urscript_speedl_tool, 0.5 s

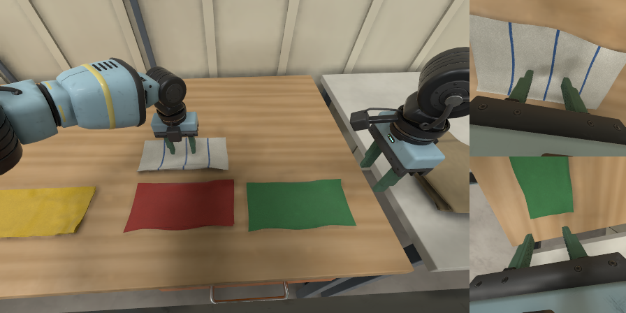R 286 363 252, 1 100 0, -5 0 100, 50. L -154 475 420, 0 100 0, 100 0 5, 50. Base. Head -3 50. Camera 1324, 0 77 64, 100 0 0

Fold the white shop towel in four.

speedl(in_tool([0.000, 0.000, 0.000, 0.00, 0.00, 0.00]), a=5) # right
rq_move(139) # right
speedl(in_tool([0.000, 0.001, 0.011, 0.00, 0.00, 0.00]), a=5) # left
rq_move(138) # left
set_base([0.000, 0.000, 0.000])
set_head([0.00, 0.00])
